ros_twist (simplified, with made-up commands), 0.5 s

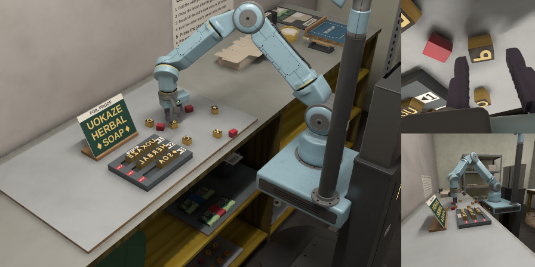R 549 236 59, 0 0 -100, -31 -95 0, 38. Camera -496 1366 1064, 51 -64 -57, -78 -62 0

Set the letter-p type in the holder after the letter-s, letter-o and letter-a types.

twist: {linear: {x: 0.000, y: 0.000, z: -0.041}, angular: {x: 0.00, y: 0.00, z: 0.00}}
gripper: {position: 0.038}
